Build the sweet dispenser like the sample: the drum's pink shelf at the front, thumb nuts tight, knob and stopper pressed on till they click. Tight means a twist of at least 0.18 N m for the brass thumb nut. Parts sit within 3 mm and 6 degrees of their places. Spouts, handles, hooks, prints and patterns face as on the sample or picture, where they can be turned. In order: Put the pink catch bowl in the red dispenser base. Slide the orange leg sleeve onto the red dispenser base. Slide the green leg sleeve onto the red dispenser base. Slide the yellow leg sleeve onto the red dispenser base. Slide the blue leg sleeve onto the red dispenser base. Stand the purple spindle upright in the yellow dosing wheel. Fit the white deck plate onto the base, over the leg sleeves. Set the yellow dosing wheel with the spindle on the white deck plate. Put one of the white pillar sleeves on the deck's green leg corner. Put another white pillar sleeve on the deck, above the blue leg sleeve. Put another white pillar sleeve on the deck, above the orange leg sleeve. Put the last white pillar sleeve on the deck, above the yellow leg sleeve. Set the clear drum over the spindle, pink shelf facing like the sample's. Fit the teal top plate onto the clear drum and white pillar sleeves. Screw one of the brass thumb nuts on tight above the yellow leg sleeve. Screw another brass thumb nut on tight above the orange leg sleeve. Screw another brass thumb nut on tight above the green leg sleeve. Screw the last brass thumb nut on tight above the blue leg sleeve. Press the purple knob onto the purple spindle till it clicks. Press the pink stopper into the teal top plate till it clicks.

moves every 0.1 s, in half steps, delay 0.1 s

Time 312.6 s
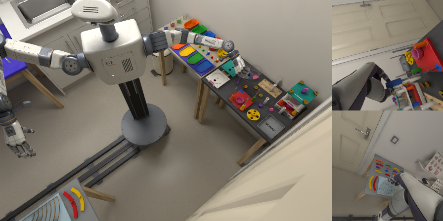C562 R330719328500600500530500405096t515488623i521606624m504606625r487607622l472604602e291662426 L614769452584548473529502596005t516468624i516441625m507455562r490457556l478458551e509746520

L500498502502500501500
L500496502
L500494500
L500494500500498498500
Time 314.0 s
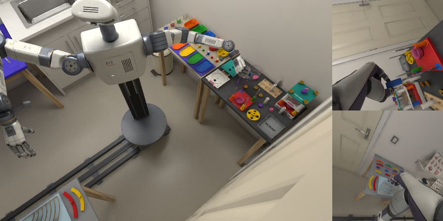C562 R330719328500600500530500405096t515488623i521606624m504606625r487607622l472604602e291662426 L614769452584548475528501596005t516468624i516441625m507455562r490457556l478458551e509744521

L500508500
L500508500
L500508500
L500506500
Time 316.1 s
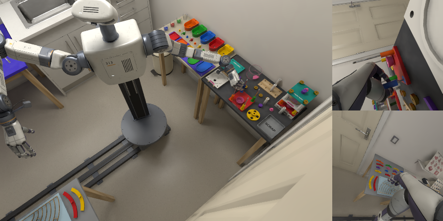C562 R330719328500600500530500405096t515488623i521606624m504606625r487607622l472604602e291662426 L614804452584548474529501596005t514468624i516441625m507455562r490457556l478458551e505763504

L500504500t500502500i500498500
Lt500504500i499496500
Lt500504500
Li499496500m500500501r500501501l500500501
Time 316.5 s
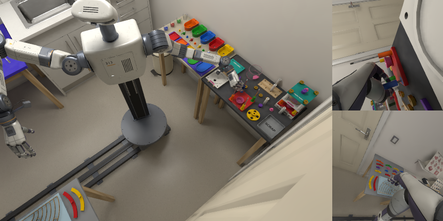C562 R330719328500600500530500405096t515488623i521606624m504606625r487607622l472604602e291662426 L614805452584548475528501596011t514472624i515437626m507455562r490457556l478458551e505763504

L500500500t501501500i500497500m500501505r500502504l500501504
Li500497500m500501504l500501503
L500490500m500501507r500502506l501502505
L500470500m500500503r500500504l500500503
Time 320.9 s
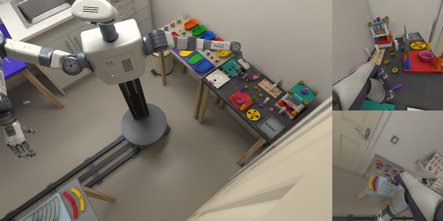C562 R330719328500600500530500405096t515488623i521606624m504606625r487607622l472604602e291662426 L615810478486592465410503543012t515473624i515434625m507456574r490460566l478461560e521751506

L499530488
L497528488502502501500t500496500i500505500
L496522491
L497514495t500496500i500505500
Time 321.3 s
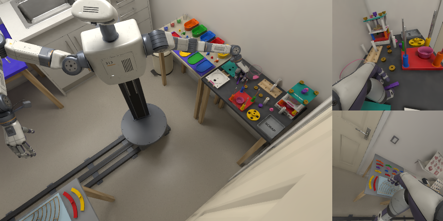C562 R330719328500600500530500405096t515488623i521606624m504606625r487607622l472604602e291662426 L614815476484593466410501544008t515470624i516438626m507456574r490460566l478461560e522752503

Lt500497500i500506500
L500504500t500497500
Lt500497500i501506500
Lt500496500i501506500
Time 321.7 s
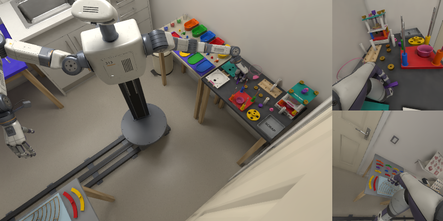C562 R330719328500600500530500405096t515488623i521606624m504606625r487607622l472604602e291662426 L614816476484593466410501544002t515467624i516443626m507456574r490460566l478461560e522752503

Lt500501500i501504500
Lt500496499i501505498
L500500500t501491497i502509496m500500497r500500497l501499498
Lt501486496i501509496e497512488
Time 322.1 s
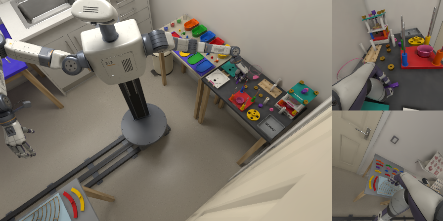C562 R330719328500600500530500405096t515488623i521606624m504606625r487607622l472604602e291662426 L614816476484593466410501544001t515468625i517448626m507456573r490460565l478461559e522752503

Li501507496m500500497r500500497l501499497e495526472
Lt502487496m500500497r500500497e497532462
Lt502487496m500500497r500500497l500500498e499528457
Lt502489497i502510496m500500497r500500497l500500498e501524456
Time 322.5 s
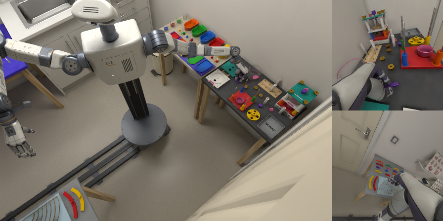C562 R330719328500600500530500405096t515488623i521606624m504606625r487607622l472604602e291662426 L614816476484593466410501544000t515465624i516445625m507456569r490460561l479460556e522758495

Le505522453
Lt501490497m500500497r500499497l500499498e505516464
L500500498500500500500
L500500500m500500497r500499498l500499498
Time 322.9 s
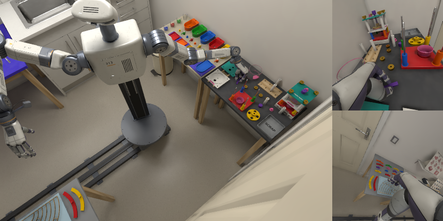C562 R330719328500600500530500405096t515488623i521606624m504606625r487607622l472604602e291662426 L614816475484593466410501544000t515465624i517445626m507456566r490459558l478459553e522762488

hold
Lt502491497m500499498r500499498l500499498
hold
L500486500
L500468500r499498499
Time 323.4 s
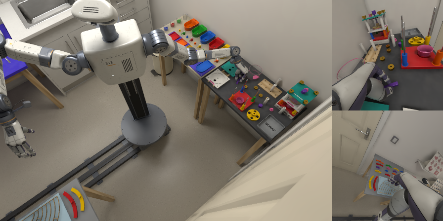C562 R330719328500600500530500405096t515488623i521606624m504606625r487607622l472604602e291662426 L614816475484593466410501544000t516465624i517445626m507455563r490458556l478458551e522762489

L501446496507500496500
L500426485516502492500
L500410477524502488500
L500402475529502484500
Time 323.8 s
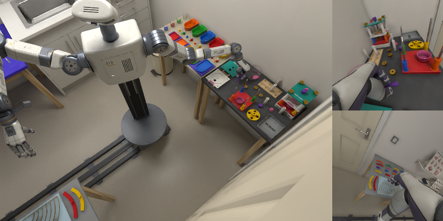C562 R330719328500600500530500405096t515488623i521606624m504606625r487607622l472604602e291662426 L614803474488596474411502545000t516465624i517445626m507455563r490457555l478458551e518763492

L502398475531502484500e495496512
L502398475531502484500
L502404468531502484500
L504414460531504484500
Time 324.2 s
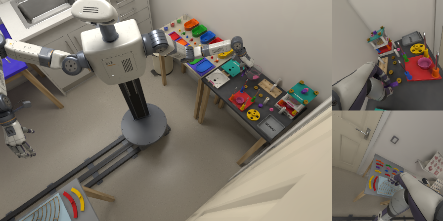C562 R330719328500600500530500405096t515488623i521606624m504606625r487607622l472604602e291662426 L615778468503600500412502547000t516465624i517445626m507455563r490457555l478458551e519761495

L506436443529502484500
L512458423531502482500
L514480408531502482500
L515494397531502482500
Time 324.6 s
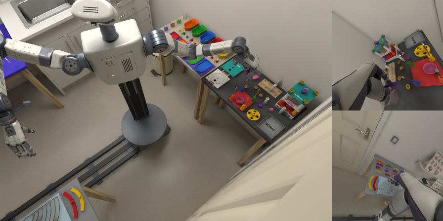C562 R330719328500600500530500405096t515488623i521606624m504606625r487607622l472604602e291662426 L618768454516596522413503548000t516465624i517445626m507455563r490457555l478458551e526757493

L516502393529504482500
L515504395529504482500
L514504393531502482500t503490497m500500499
L514504393529502482500
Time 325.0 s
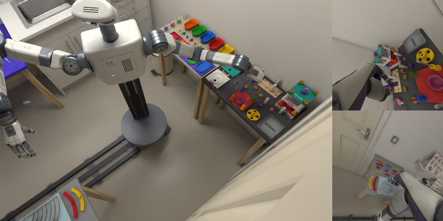C562 R330719328500600500530500405096t515488623i521606624m504606625r487607622l472604602e291662426 L621768434527587541414503551000t516465624i517445626m507455563r490457555l478458551e536752482

L514514400528502481500
L512528408530504480500
L511550427530504480500
L507574445530504480500
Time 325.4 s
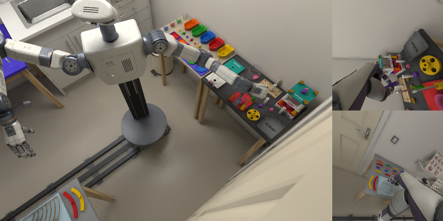C562 R330719328500600500530500405096t515488623i521606624m504606625r487607622l472604602e291662426 L624771414539571558415504553000t517465624i517445626m507455562r490457555l478458551e542750467

L502594458528502481500
L502602468528502481500
L502596475527504483500
L500586477523504486500
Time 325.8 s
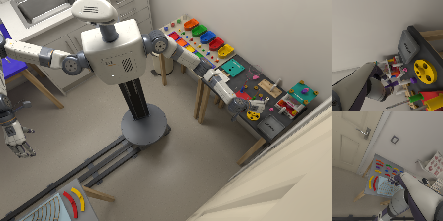C562 R330719328500600500530500405096t515488623i521606624m504606625r487607622l472604602e291662426 L626790406549550571416505554000t517465624i517445626m507455562r490457555l478458551e538755453

L500564484516502488500
L500542490510502491500
L499522496507502496500
hold
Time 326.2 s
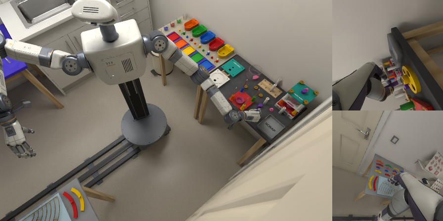C562 R330719328500600500530500405096t515488623i521606624m504606625r487607622l472604602e291662426 L626802403554538575418505556000t517465624i517445626m507455562r490457555l478458551e535757445

hold
L500500500
L502502500500498502500t500490497
L501502498503498505500
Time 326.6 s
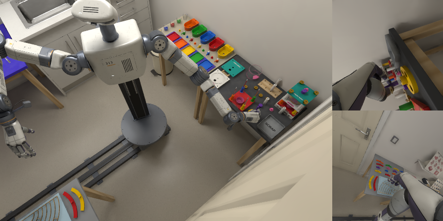C562 R330719328500600500530500405096t515488623i521606624m504606625r487607622l472604602e291662426 L626802403554537576418504557000t517465624i517445626m507455562r490457555l478458551e535757444

L503504497504498507500
L504504499504498507500
L502506500503498505500
L500510500
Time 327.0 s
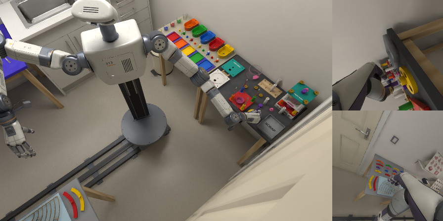C562 R330719328500600500530500405096t515488623i521606624m504606625r487607622l472604602e291662426 L627803403551538577417499555000t516465624i517445626m507455562r490457555l478458551e535756441

L500510500
L500510500
L500510498
L500512500
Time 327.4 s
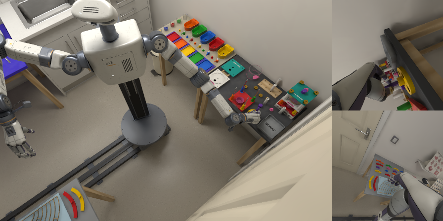C562 R330719328500600500530500405096t515488623i521606624m504606625r487607622l472604602e291662426 L627805403550537578416498555000t516465624i517445626m507455562r490457555l478458551e534756439

L500508500
hold
hold
L500506502
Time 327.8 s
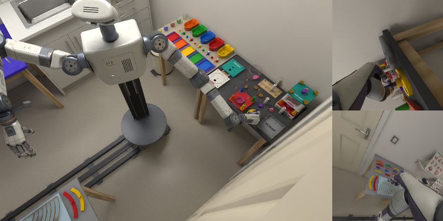C562 R330719328500600500530500405096t515488623i521606624m504606625r487607622l472604602e291662426 L627807403550537578417498555000t516465624i517445626m507455562r490457555l478458551e534756439

L500510502t501492498i501508497
L500510500t500497499i500503499
L500506498t500501500i500499500
Lt500503500i500497500
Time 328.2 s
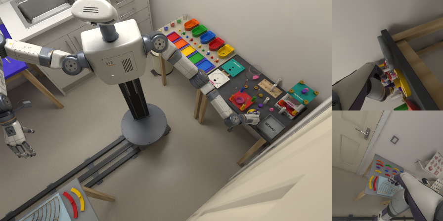C562 R330719328500600500530500405096t515488623i521606624m504606625r487607622l472604602e291662426 L627809403550537578416498555001t516466624i517445626m507455562r490457555l478458551e534756438

Lt500505500i500495500
Lt500507500i499491499m500501505r500502504l501502503
Lt499503500i498493500m500501504l500501503
Lt499500500m500501508r500502507l500501504
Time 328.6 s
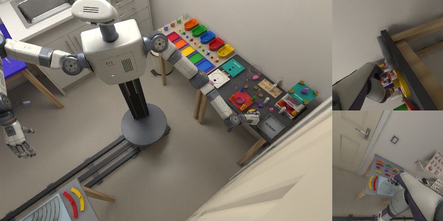C562 R330719328500600500530500405096t515488623i521606624m504606625r487607622l472604602e291662426 L627809403550537578417498555011t516472624i516436625m507456566r490459558l478459553e534756437

Li499499500m500500505r500500504
Lm500499504r500500502l501502504
Li500501500m500500502r500500502
Lm499500502l501501503
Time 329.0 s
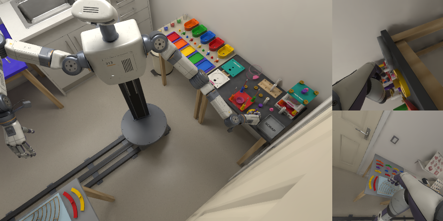C562 R330719328500600500530500405096t515488623i521606624m504606625r487607622l472604602e291662426 L627809403550537578417498555010t515471624i515435625m507456571r490459563l478461558e534756437

Lm499500502r500500502
Lm500500502r500500502
Lm500500502
hold
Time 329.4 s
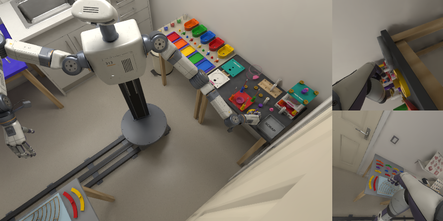C562 R330719328500600500530500405096t515488623i521606624m504606625r487607622l472604602e291662426 L627809403550537578417498555010t515471624i515436626m506457574r490459565l479461559e534756437

hold
hold
hold
hold
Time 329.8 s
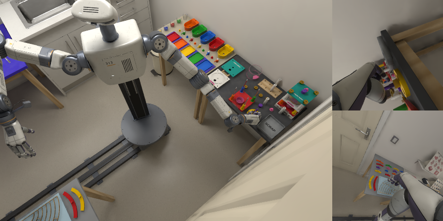C562 R330719328500600500530500405096t515488623i521606624m504606625r487607622l472604602e291662426 L627809403550537578417498555010t515471624i515436626m506457574r490459565l479461559e534756438

hold
hold
hold
hold
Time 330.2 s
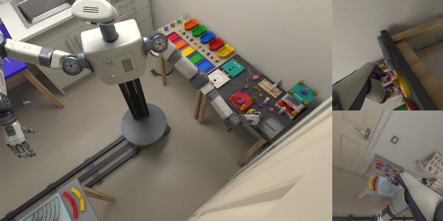C562 R330719328500600500530500405096t515488623i521606624m504606625r487607622l472604602e291662426 L627809403550537578417498555010t515471624i515436626m506457574r490459565l479461559e534756437

hold
hold
hold
hold
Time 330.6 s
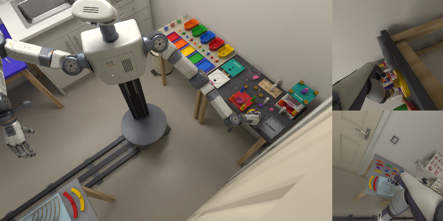C562 R330719328500600500530500405096t515488623i521606624m504606625r487607622l472604602e291662426 L627809403550537578417498555010t515471624i515436626m506457574r490459565l479461559e534756437

hold
hold
hold
hold
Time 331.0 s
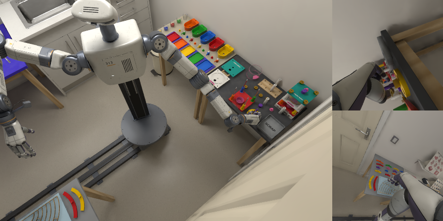C562 R330719328500600500530500405096t515488623i521606624m504606625r487607622l472604602e291662426 L627809403550537578417498555010t515471624i515436626m506457574r490459565l479461559e534756437

hold
hold
hold
hold
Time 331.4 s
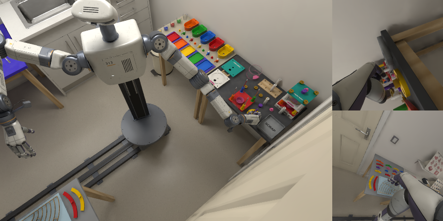C562 R330719328500600500530500405096t515488623i521606624m504606625r487607622l472604602e291662426 L627809403550537578417498555010t515471624i515436626m506457574r490459565l479461559e534756437

hold
L500488500
L500472500
L500456502
